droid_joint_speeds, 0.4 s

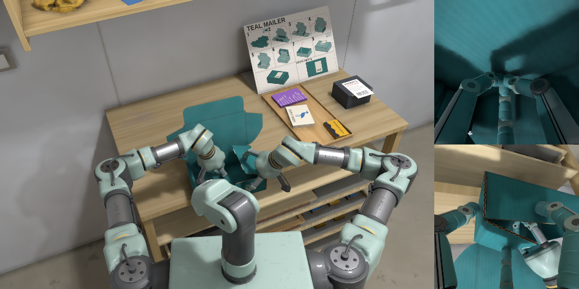R joints 85 43 -84 120 -135 77 144, 524 -86 74, 43 39 -81, -18 92 35, 91, tips 0 -50 147, 45 27 147, -50 28 146. L joints 84 22 -87 88 -128 84 136, 596 30 16, 27 -24 -93, -3 97 -26, 0, tips 0 1 144, 4 -7 145, -5 -6 147. Torso joints 307. Base. Camera -382 19 1061, 73 1 -68, -4 -100 -5

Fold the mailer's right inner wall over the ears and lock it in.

[0.01, -0.03, -0.03, -0.12, 0.16, -0.01, -0.22, 0.52, 0.000, -0.003, -0.001, -0.012, -0.006, 0.000, 0.020, -0.014, 0.002, 0.00, 0.00, 0.00, 0.00, 0.00, 0.00, 0.00, 0.70, 0.000, 0.000, 0.000, 0.000, 0.000, 0.000, 0.000, 0.000, 0.000, 0.000, 0.000, 0.000, 0.000]
